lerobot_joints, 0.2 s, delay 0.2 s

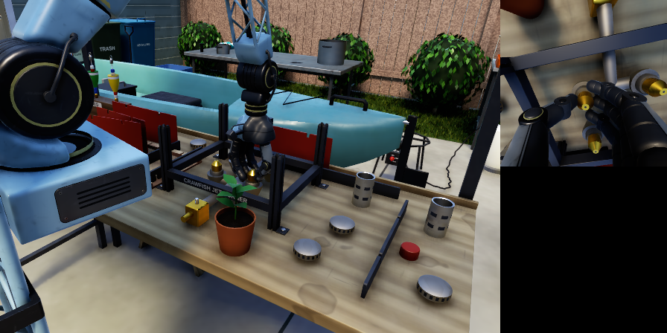R joints 3 35 6 126 -9 18 -79, 571 21 96, 0 1 -100, 1 100 1, 23, tips 0 -21 176, 30 13 176, 0 25 178, -30 15 176. Torso joints 669. Base. Camera -96 -614 544, 65 63 -42, 71 -71 3
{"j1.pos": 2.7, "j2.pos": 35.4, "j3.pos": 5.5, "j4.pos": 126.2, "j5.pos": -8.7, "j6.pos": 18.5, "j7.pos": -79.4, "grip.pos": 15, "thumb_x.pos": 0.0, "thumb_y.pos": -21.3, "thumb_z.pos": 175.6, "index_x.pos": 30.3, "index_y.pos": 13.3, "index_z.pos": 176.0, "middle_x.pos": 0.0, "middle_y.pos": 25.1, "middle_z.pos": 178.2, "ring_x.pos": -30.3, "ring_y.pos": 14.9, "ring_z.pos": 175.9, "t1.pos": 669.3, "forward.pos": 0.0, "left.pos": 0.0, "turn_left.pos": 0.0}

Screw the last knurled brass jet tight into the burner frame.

{"j1.pos": -7.1, "j2.pos": 35.4, "j3.pos": -5.3, "j4.pos": 126.5, "j5.pos": 10.4, "j6.pos": 18.6, "j7.pos": -45.4, "grip.pos": 5, "thumb_x.pos": 0.0, "thumb_y.pos": -10.5, "thumb_z.pos": 171.8, "index_x.pos": 30.3, "index_y.pos": 13.2, "index_z.pos": 176.1, "middle_x.pos": 0.0, "middle_y.pos": 8.2, "middle_z.pos": 173.0, "ring_x.pos": -30.3, "ring_y.pos": 14.8, "ring_z.pos": 176.0, "t1.pos": 669.2, "forward.pos": 0.0, "left.pos": 0.0, "turn_left.pos": 0.0}
